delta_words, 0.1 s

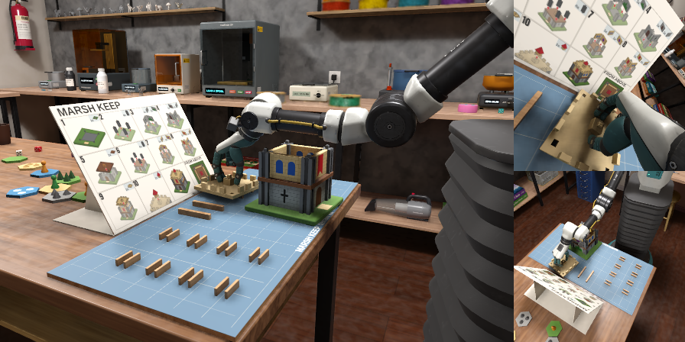R -74 308 1020, 0 100 0, -81 0 59, 37, tips 15 21 124, 24 73 126, 6 73 125, -10 40 66, -22 39 59. Base. Camera 357, 0 27 96, 100 0 0

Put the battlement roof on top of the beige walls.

R right 0 close 11t500505500i500493500m500495500r500499500l500500500 B500500500
